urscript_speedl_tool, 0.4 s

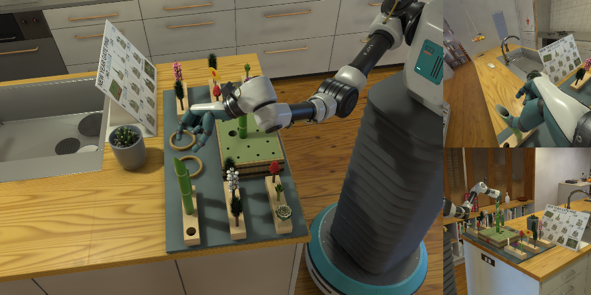R -129 738 698, -52 67 -54, -72 -1 69, 28, tips 15 17 124, 15 76 125, 6 44 74, -10 41 66, -21 39 59. Base. Camera 1054, -4 74 67, 100 6 0

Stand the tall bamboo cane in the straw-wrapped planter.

speedl(in_tool([0.003, -0.011, 0.055, 0.00, 0.03, -0.01]), a=5)
rq_move(182)
set_thumb([0.000, 0.000, 0.000])
set_index([0.000, 0.000, 0.000])
set_middle([0.000, 0.000, 0.000])
set_ring([0.000, 0.000, 0.000])
set_little([0.000, 0.000, 0.000])
set_base([0.000, 0.000, 0.000])
